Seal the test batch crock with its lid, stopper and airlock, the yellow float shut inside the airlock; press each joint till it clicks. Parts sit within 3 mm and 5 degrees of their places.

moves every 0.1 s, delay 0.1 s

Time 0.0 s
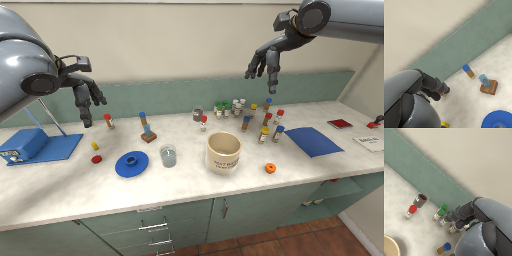C539 R554540359500600500479500598096t517487622i529606624m506607625r482607621e609509261 L429554341500600500521500402096t517513622i529394623m506393625r482393621e381553259 E488539

hold
B500500496
B498500484
B497500467
R503500499 L502499500 B495500451
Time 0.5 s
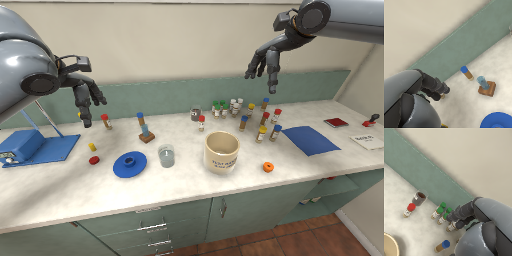C539 R554540359500600500479500598096t517487622i529606623m506607625r482607621e609509263 L429555341500600500521500402096t517513622i529394623m506393625r482393621e381553258 E488539

L504499500 B494500440
R503500499 B494500433
B494500430
B493500431
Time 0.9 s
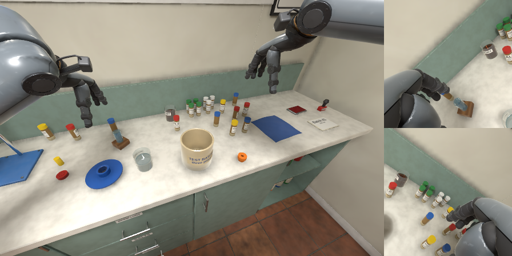C539 R555540359500600500479500598096t517487622i529606623m506607625r482607621e608509265 L429554341500600500521500402096t517513622i529394623m506393625r482393621e379553256 E488539

B493500435
R500499499 L500499499 B494500443
B496500455
L499500500 B497500470
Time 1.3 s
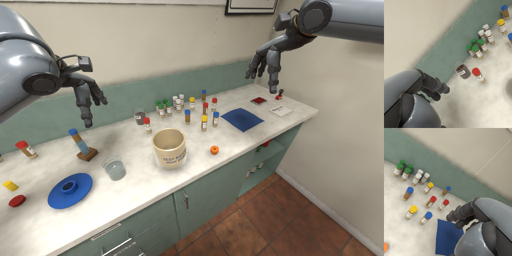C539 R555540359500600500479500598096t517487622i529606623m506607625r482607621e608509264 L430554341500600500521500402096t517513622i529394623m506393625r482393621e380553258 E488539

R497500501 B498500486
R496500501 L496501500
hold
hold
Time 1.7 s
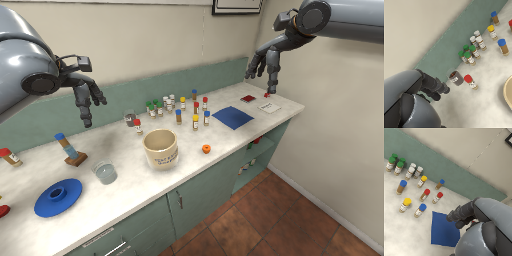C539 R554540360500600500479500598096t517487622i529606623m506607625r482607621e609509261 L429554341500600500521500402096t517513622i529394623m506393625r482393621e381553260 E488539

hold
hold
hold
hold
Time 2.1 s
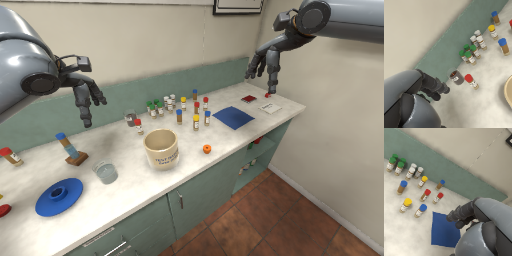C539 R554540360500600500479500598096t517487622i529606623m506607625r482607621e609509261 L429554341500600500521500402096t517513622i529394623m506393625r482393621e380553259 E488539

hold
E512500
E539500
E572500
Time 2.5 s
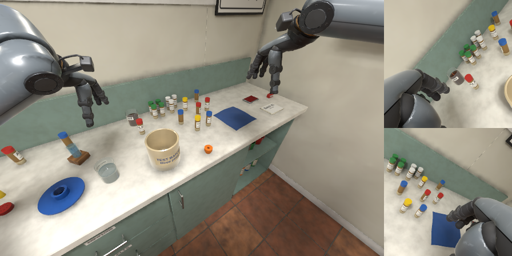C539 R558540358500600500482500598096t517487622i529606623m506607625r482607621e610509259 L432554343500600500519500402096t517513622i529394623m506393625r482393621e382553262 E490539

E597500
E605500
E591500
E560500
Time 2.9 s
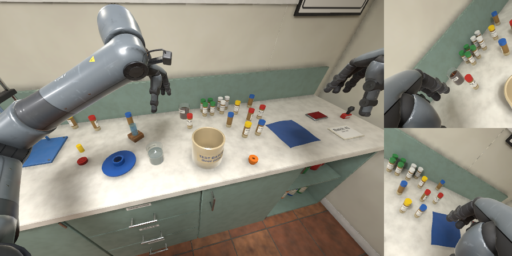C539 R608540321500600500526500597096t517487622i529606623m506607625r482607621e613509209 L488554361500600500475500403096t517513622i529394623m506393625r482393621e408553311 E515539

hold
hold
hold
hold
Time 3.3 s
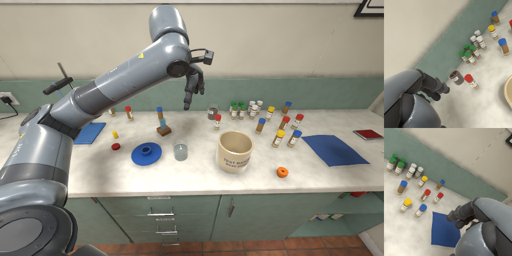C539 R617540309500600500536500593096t517487622i529606623m506607625r482607621e610509197 L502554362500600500465500406096t517513622i529394623m506393625r482393621e417553320 E521539

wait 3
Lr500501500
Lr502518501
Lr504547491
Lr505561462
Lr503544447
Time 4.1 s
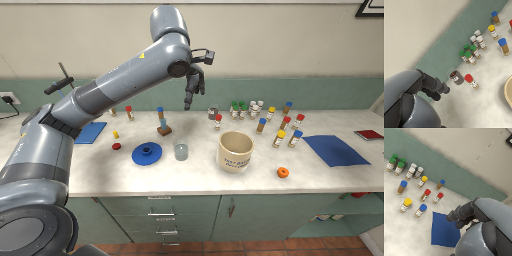C539 R617540309500600500536500593096t517487622i529606623m506607625r482607621e610509197 L502554362500600500465500406096t517513622i529394623m506393625r485430617e417553320 E521539

hold
hold
Lr500500495
Lt500498501i500502501m500502500
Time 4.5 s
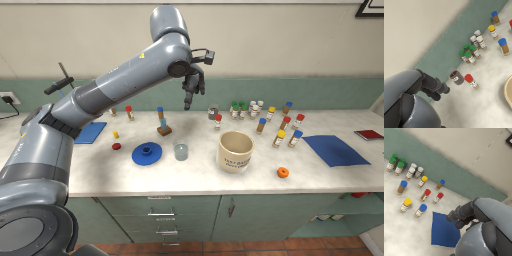C539 R617540309500600500536500593096t517487622i529606623m506607625r482607621e610509197 L502554362500600500465500406096t517513622i529394623m506393625r487460568e417553320 E521539

L496503500t500493502i499507501m500508500
L491506500t500489502i499511501m500512500
L483512500t500489501i499512500m500512500
L474518500t500493501i500501500m500501500
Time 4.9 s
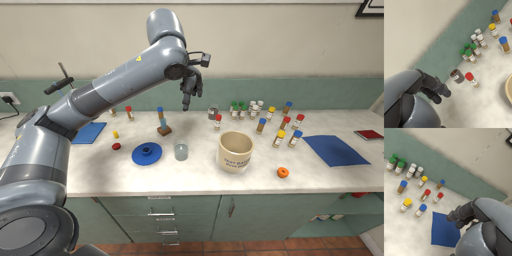C539 R617540309500600500536500593096t517487622i529606623m506607625r482607621e610509197 L498557362500600500465500406080t517502624i528406625m506405625r487460567e413554317 E521539

L465525501500499500500t500479501i499509501m500509500r500499498
L460529501500498500500t500499500i500503500m500504500r500500499
L458531501t500502499m500504500
L458532501500499500500t500498499i500501500m500505500
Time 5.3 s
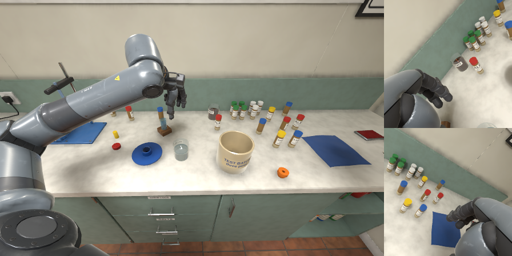C539 R617540309500600500536500593096t517487622i529606623m506607625r482607621e610509197 L484568363500600500466500406066t517493625i527411625m506410625r487460566e401556307 E521539

L458533501499498500500t501472497i499513500m500515498r500500498
L458534502t500502499i500499500m500499500r500500501e479518464
L458535502500498501500i500496499
L457535502500498501500
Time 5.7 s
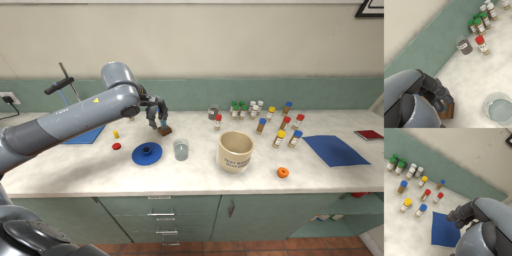C539 R617540309500600500536500593096t517487622i529606623m506607625r482607621e610509197 L466582363501600500468500405054t517485624i527414625m506416624r487460566e388560290 E521539

L458535501
L460535500500498501500t500502500i500499500m500499500
L467532500
L474528501
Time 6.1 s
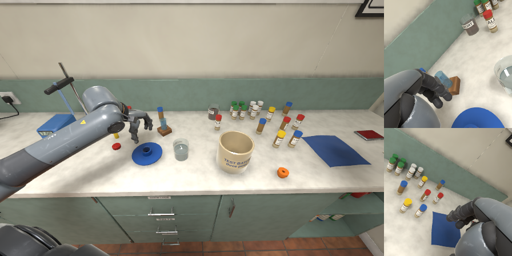C539 R617540309500600500536500593096t517487622i529606623m506607625r482607621e610509197 L447599364500600500470500405070t517497623i528410624m506410625r487460567e384575272 E521539

L483521501
L492514500
L497507500
hold
